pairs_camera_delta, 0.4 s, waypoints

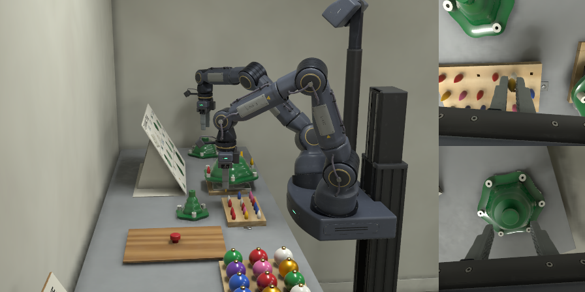R -64 -92 2462, 0 97 25, 26 -25 94, 54. L 21 129 1812, 0 97 25, 3 -25 97, 11. Base. Camera 1524, 0 -97 -26

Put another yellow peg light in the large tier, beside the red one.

R: position x=+0 y=+0 z=+0 | L: position x=-40 y=-70 z=+145 rotation rx=+0.0 ry=+12.9 rz=+3.2 grip=-4 | base forward=+0 left=+0 turn_left=+0.0
